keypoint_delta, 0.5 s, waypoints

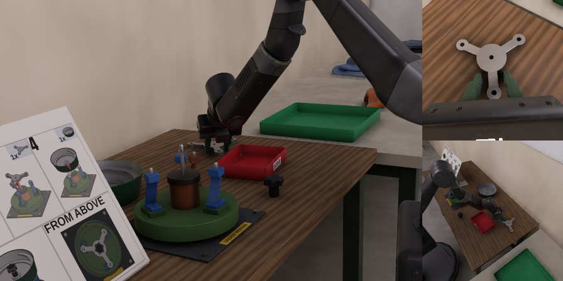R -9 448 1511, -11 79 60, 98 0 18, 41. Base. Camera 465, -2 27 96, 100 6 0

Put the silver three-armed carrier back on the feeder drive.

R500494498539499508460499494 B500500500
